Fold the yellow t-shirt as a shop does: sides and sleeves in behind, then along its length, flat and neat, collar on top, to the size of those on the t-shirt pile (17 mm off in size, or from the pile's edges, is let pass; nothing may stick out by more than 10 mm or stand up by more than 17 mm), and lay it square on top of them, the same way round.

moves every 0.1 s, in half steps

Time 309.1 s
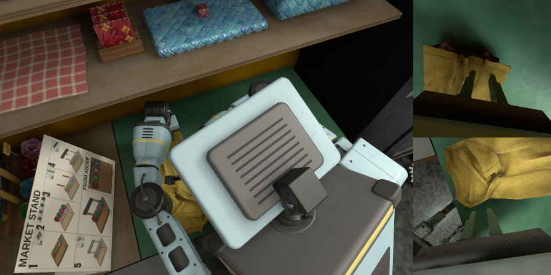C559 R484715320494600497464500593022e538664381 L453725382499600507593498536030e456673301

L506502502
hold
hold
hold
L497508500
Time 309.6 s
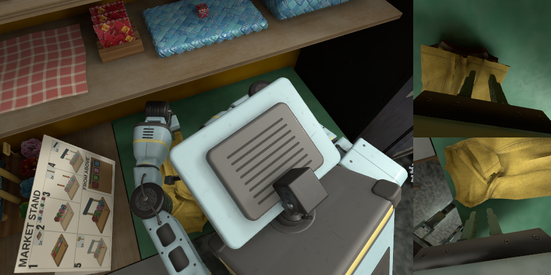C559 R484715320494600497464500593022e538664381 L453725382500600507593497536030e457673301

L496516499
L497518498
L497516498
L498510499
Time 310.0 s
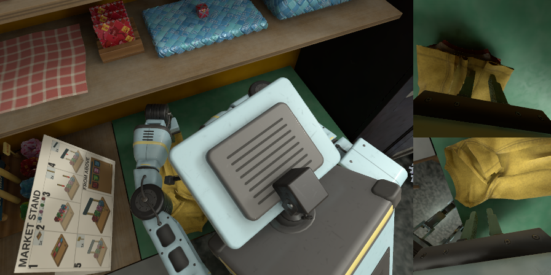C559 R484715320494600497464500593022e538664381 L453728381500600507593497536030e456675300

hold
hold
hold
L502502501500500500496
L504502501
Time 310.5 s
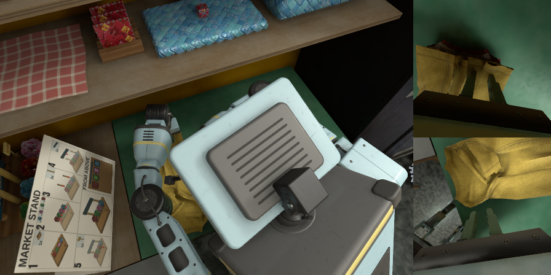C559 R484715320494600497464500593022e538664381 L453728382500600507593497536026e456675300

L504502501500500500496
L503502502
L503502502500500500496
L506502502
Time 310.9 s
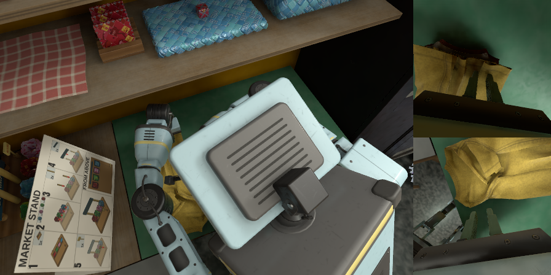C559 R484715320494600497464500593022e538664381 L454728382500600507593497536018e457675301

L504502501500500500496
L506502502
L505502504500500500496
L505502504
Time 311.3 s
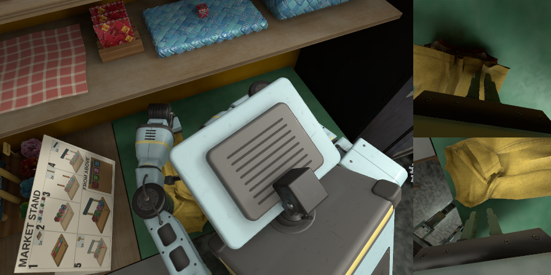C559 R484715320494600497464500593022e538664381 L455728382500600507593497536010e457675301

L503502502500500500497
hold
L500502500500500500504
hold
